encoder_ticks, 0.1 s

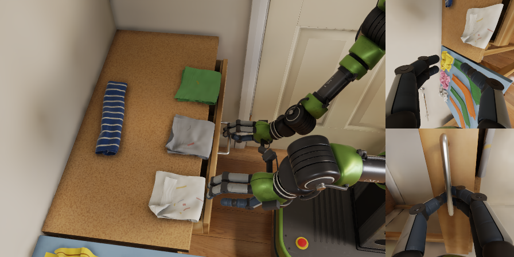R joints -41 -8 61 -63 -30 88, 476 -56 684, 100 5 -8, 8 0 100, 0, tips 0 -5 143, 12 0 144, -12 0 143. L joints 18 -16 134 6 -100 -17, 473 297 961, 85 -1 -53, -53 1 -85, 40, tips 0 29 145, 12 -28 147, -12 -28 146. Torso joints 644. Base. Camera 464 633 1697, 10 -56 -82, -99 -14 -3
1583,1955,2745,1334,1711,3051,0,0,-5,143,12,0,144,-12,0,143,2253,1860,3572,2112,909,1856,40,0,29,145,12,-28,147,-12,-28,146,644,0,0,2048

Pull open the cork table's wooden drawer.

1564,1940,2762,1337,1698,3060,0,0,18,129,12,-15,135,-12,-15,135,2253,1859,3573,2112,910,1855,40,0,30,145,12,-28,146,-12,-29,146,644,0,0,2048
